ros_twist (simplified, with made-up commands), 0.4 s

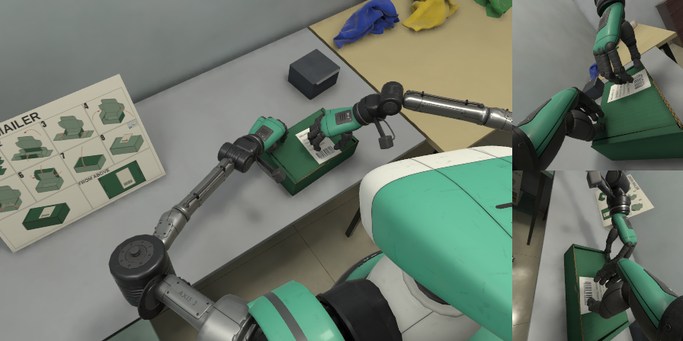R 461 -174 903, 9 -2 -100, 45 89 3, 35, tips 15 24 124, 21 72 125, 4 75 125, -12 75 122, -27 77 109. L 541 -67 889, 23 -35 -91, -40 82 -42, 7, tips 15 -36 124, 21 -58 126, 4 -58 125, -12 -58 122, -28 -61 109. Base. Camera 14 300 1777, 45 -26 -85, -47 -88 2

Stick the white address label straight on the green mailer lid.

right_twist: {linear: {x: 0.010, y: 0.002, z: 0.003}, angular: {x: 0.02, y: 0.02, z: -0.71}}
right_gripper: {position: 0.040}
right_thumb: {thumb_x: 0.000, thumb_y: 0.000, thumb_z: 0.000}
right_index: {index_x: 0.000, index_y: 0.000, index_z: 0.000}
right_middle: {middle_x: 0.000, middle_y: 0.000, middle_z: 0.000}
right_ring: {ring_x: 0.000, ring_y: 0.000, ring_z: 0.000}
right_little: {little_x: 0.000, little_y: 0.000, little_z: 0.000}
left_twist: {linear: {x: -0.001, y: 0.001, z: -0.002}, angular: {x: 0.00, y: 0.00, z: 0.00}}
left_gripper: {position: 0.019}
left_thumb: {thumb_x: 0.002, thumb_y: -0.002, thumb_z: -0.001}
left_index: {index_x: 0.000, index_y: 0.000, index_z: 0.000}
left_middle: {middle_x: 0.000, middle_y: 0.000, middle_z: 0.000}
left_ring: {ring_x: 0.000, ring_y: 0.000, ring_z: 0.000}
left_little: {little_x: 0.000, little_y: 0.000, little_z: 0.000}
cmd_vel: {linear: {x: 0.000, y: 0.000}, angular: {z: 0.000}}
